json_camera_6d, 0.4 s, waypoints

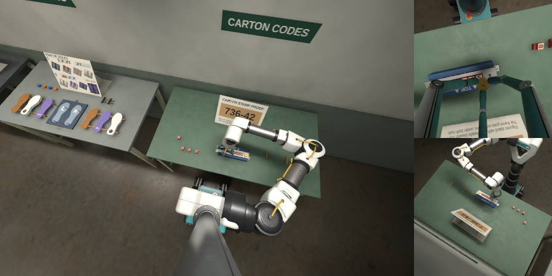R 129 73 1040, -2 29 96, -57 -79 23, 22, tips 0 -17 198, 16 9 199, -15 9 199. Base. Camera 1121, 0 -38 -93
{"arm": {"position": [0.129, 0.073, 1.040], "rotation": [-0.825, 0.537, -0.178, -0.565, -0.791, 0.234], "gripper": 0.022, "thumb": [0.000, -0.017, 0.198], "index": [0.016, 0.009, 0.199], "middle": [-0.015, 0.009, 0.199]}, "base": [0.000, 0.000, 0.000]}

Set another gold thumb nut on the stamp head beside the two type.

{"arm": {"position": [0.110, 0.053, 1.062], "rotation": [-0.602, 0.741, -0.296, -0.798, -0.558, 0.225], "gripper": 0.007, "thumb": [0.000, -0.005, 0.194], "index": [0.000, 0.000, 0.192], "middle": [0.001, -0.001, 0.193]}, "base": [0.000, 0.000, 0.000]}
